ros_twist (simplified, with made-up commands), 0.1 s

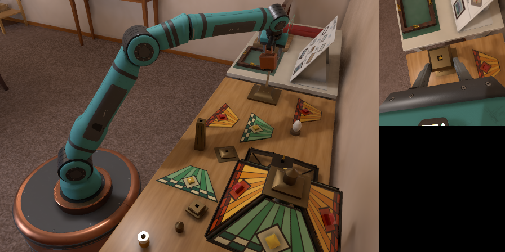R 452 882 247, -16 48 -86, 95 32 0, 55. Base. Camera 1016 -321 809, -52 58 -62, 74 67 1

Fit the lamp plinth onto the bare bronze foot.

twist: {linear: {x: -0.001, y: 0.001, z: -0.085}, angular: {x: 0.00, y: 0.00, z: 0.00}}
gripper: {position: 0.045}
cmd_vel: {linear: {x: 0.000, y: 0.000}, angular: {z: 0.00}}
